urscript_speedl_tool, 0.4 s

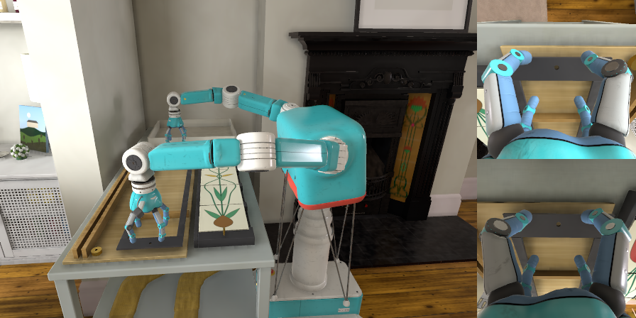R -322 486 1519, 0 100 -1, 77 0 -63, 88, tips 0 -50 123, 50 0 123, 0 51 123, -51 0 123. L -243 488 712, 0 100 0, -64 0 -77, 88, tips 0 50 123, 51 0 123, 0 -51 123, -50 0 123. Base. Camera 562, 0 36 93, 100 0 0

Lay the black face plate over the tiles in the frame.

speedl(in_tool([0.011, 0.000, 0.073, 0.00, 0.00, 0.02]), a=5) # right
rq_move(77) # right
set_thumb([0.000, 0.000, 0.000]) # right
set_index([0.000, 0.000, 0.000]) # right
set_middle([0.000, 0.000, 0.000]) # right
set_ring([0.000, 0.000, 0.000]) # right
speedl(in_tool([0.004, 0.003, 0.068, -0.01, 0.02, 0.00]), a=5) # left
rq_move(77) # left
set_thumb([0.000, 0.000, 0.000]) # left
set_index([0.000, 0.000, 0.000]) # left
set_middle([0.000, 0.000, 0.000]) # left
set_ring([0.000, 0.000, 0.000]) # left
set_base([0.000, 0.000, -0.002])
